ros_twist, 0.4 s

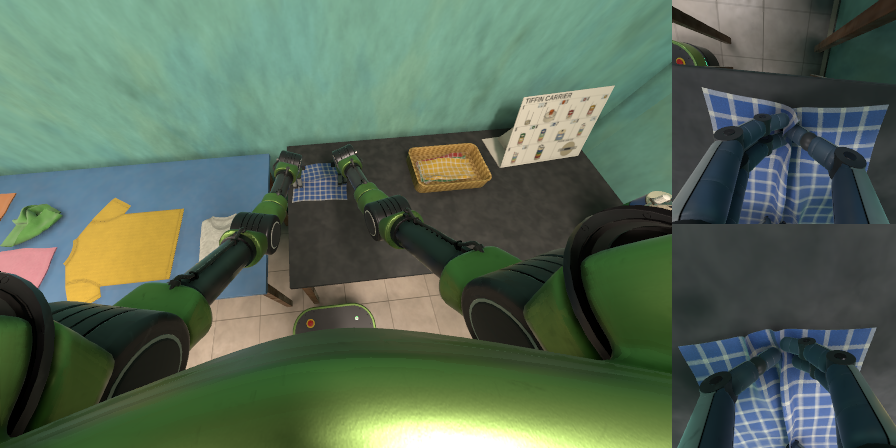R 725 -98 15, -1 0 -100, -100 0 1, 5, tips 0 -12 142, 12 4 144, -12 15 145. L 722 99 15, -1 0 -100, 100 0 -1, 0, tips 0 11 143, 12 -3 144, -12 -1 145. Base. Camera 95 -7 867, 43 -5 -90, -11 -99 0

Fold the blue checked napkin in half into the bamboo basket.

right_twist: {linear: {x: 0.000, y: 0.000, z: 0.000}, angular: {x: 0.00, y: 0.00, z: 0.00}}
right_gripper: {position: 0.002}
right_thumb: {thumb_x: 0.000, thumb_y: 0.015, thumb_z: 0.002}
right_index: {index_x: 0.000, index_y: -0.013, index_z: 0.001}
right_middle: {middle_x: 0.000, middle_y: -0.008, middle_z: 0.001}
left_twist: {linear: {x: 0.000, y: 0.000, z: 0.000}, angular: {x: 0.00, y: 0.00, z: 0.00}}
left_gripper: {position: 0.000}
left_thumb: {thumb_x: 0.000, thumb_y: -0.003, thumb_z: -0.001}
left_index: {index_x: 0.000, index_y: 0.000, index_z: 0.000}
left_middle: {middle_x: 0.000, middle_y: 0.003, middle_z: -0.001}
cmd_vel: {linear: {x: 0.000, y: 0.000}, angular: {z: 0.000}}
